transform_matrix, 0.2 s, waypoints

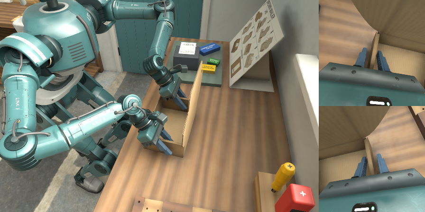R 538 -222 791, 60 2 -80, 3 -100 0, 30. L 529 1 791, 59 4 -81, 5 -100 -1, 30. Base. Camera 688 -669 1430, -27 67 -69, 94 34 -4
right matrix: 0.797 0.032 0.604 0.538 0.026 -0.999 0.019 -0.222 0.604 0.001 -0.797 0.791; gripper: 0.030
left matrix: 0.809 0.047 0.586 0.529 0.033 -0.999 0.035 0.001 0.587 -0.009 -0.810 0.791; gripper: 0.030
base: 0.000 0.000 0.000

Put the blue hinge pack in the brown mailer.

right matrix: 0.797 0.032 0.604 0.538 0.026 -1.000 0.019 -0.222 0.604 0.001 -0.797 0.812
left matrix: 0.809 0.047 0.586 0.526 0.033 -0.999 0.036 0.002 0.587 -0.010 -0.809 0.815
